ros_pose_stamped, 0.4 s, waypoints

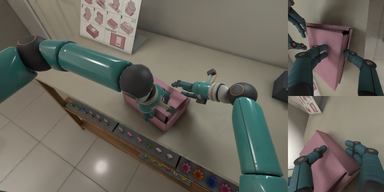R 691 -73 835, 19 79 -58, 43 -60 -67, 46, tips 0 -32 145, 12 31 146, -12 32 147. L 548 -50 864, 37 -4 -93, -92 12 -37, 41, tips 0 28 145, 12 -29 147, -12 -29 147. Base. Camera 300 -175 1320, 47 35 -81, 54 -84 -4
right_pose: {position: {x: 0.6908, y: -0.0727, z: 0.8350}, orientation: {x: -0.874, y: -0.159, z: -0.185, w: 0.419}}
right_gripper: {position: 0.0460}
right_thumb: {thumb_x: 0.0000, thumb_y: -0.0320, thumb_z: 0.1452}
right_index: {index_x: 0.0115, index_y: 0.0305, index_z: 0.1460}
right_middle: {middle_x: -0.0115, middle_y: 0.0316, middle_z: 0.1466}
left_pose: {position: {x: 0.5477, y: -0.0496, z: 0.8638}, orientation: {x: -0.649, y: 0.737, z: -0.141, w: 0.126}}
left_gripper: {position: 0.0406}
left_thumb: {thumb_x: 0.0000, thumb_y: 0.0284, thumb_z: 0.1453}
left_index: {index_x: 0.0115, index_y: -0.0293, index_z: 0.1469}
left_middle: {middle_x: -0.0115, middle_y: -0.0293, middle_z: 0.1466}
base: {forward: 0.0000, left: 0.0000, turn_left: 0.000}

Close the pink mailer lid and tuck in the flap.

right_pose: {position: {x: 0.6909, y: -0.0726, z: 0.8348}, orientation: {x: -0.874, y: -0.159, z: -0.185, w: 0.420}}
right_gripper: {position: 0.0457}
right_thumb: {thumb_x: 0.0000, thumb_y: -0.0321, thumb_z: 0.1452}
right_index: {index_x: 0.0115, index_y: 0.0306, index_z: 0.1460}
right_middle: {middle_x: -0.0115, middle_y: 0.0309, middle_z: 0.1466}
left_pose: {position: {x: 0.5357, y: -0.0483, z: 0.8452}, orientation: {x: -0.661, y: 0.749, z: -0.031, w: 0.027}}
left_gripper: {position: 0.0368}
left_thumb: {thumb_x: 0.0000, thumb_y: 0.0283, thumb_z: 0.1457}
left_index: {index_x: 0.0115, index_y: -0.0250, index_z: 0.1458}
left_middle: {middle_x: -0.0115, middle_y: -0.0253, middle_z: 0.1460}
base: {forward: 0.0004, left: -0.0001, turn_left: 0.000}
